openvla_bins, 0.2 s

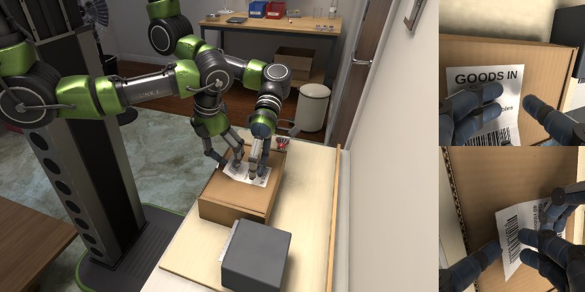R 29 38 687, 45 81 39, 81 -18 -56, 15, tips 0 -17 145, 12 14 146, -12 15 146. L 87 62 658, -16 97 18, -33 12 -93, 19, tips 0 19 146, 12 -17 146, -12 -17 147. Base. Camera 1333, -2 -80 -60

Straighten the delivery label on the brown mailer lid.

124 126 129 129 126 130 53 128 124 128 128 132 128 128 132 128 128 128 128 128 128 128 52 128 128 128 128 128 128 128 126 128 128 128 128
